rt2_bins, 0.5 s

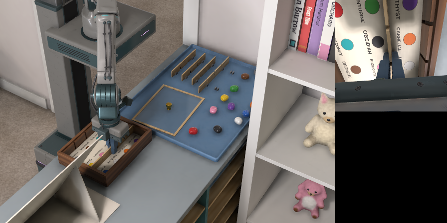R 451 -448 29, 1 1 -100, 100 1 1, 3. Base. Camera 1302 -1418 1291, -42 63 -65, 84 55 0

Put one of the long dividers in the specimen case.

0 128 128 127 128 128 128 212 128 128 128
